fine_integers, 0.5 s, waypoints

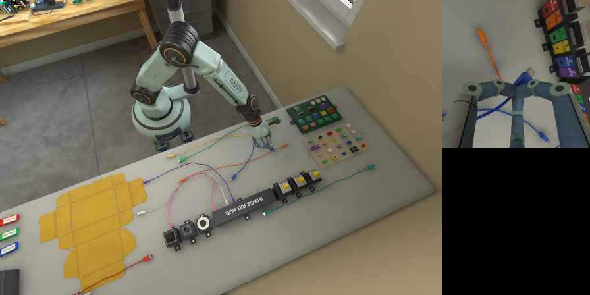R 389 433 96, 49 27 -83, 64 -75 14, 0, tips 0 -8 134, 6 3 131, -7 7 134. Base. Camera 742 89 1019, -42 13 -90, 38 92 -4
38934,43317,9576,-27266,-10735,-8967,0,0,-785,13359,552,348,13107,-666,693,13442,0,0,0

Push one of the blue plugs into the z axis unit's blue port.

48341,42146,5294,-30272,-7046,-9582,1266,0,1005,11815,-1296,-759,11257,1531,-865,10994,-3,1,1
